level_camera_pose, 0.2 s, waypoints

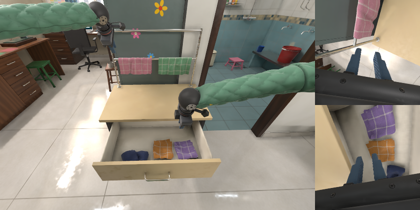R 124 501 451, -1 97 24, 3 24 -97, 21. L -256 220 786, -2 82 57, 2 57 -82, 28. Base. Head 0 39. Camera 1362, 0 64 77, 100 0 0
R531625363499597524503524403021 L436555446498582557502557418028 B500500500 E500500

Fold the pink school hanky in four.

R526616369499595531503531405021 L436556448
